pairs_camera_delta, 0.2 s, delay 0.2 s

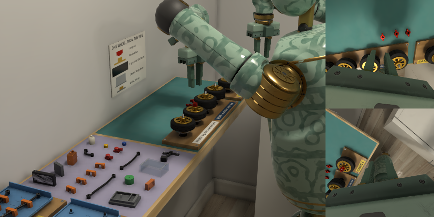R 367 -198 1688, 2 93 36, 94 -14 32, 29. L 107 -86 1502, 3 94 35, 74 -26 62, 23. Camera 558, -1 -93 -36

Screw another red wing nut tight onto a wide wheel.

R: position x=+0 y=+0 z=+0 rotation rx=-0.1 ry=+0.0 rz=+0.0 | L: position x=+4 y=+8 z=+74 rotation rx=-0.2 ry=-20.8 rz=-7.5
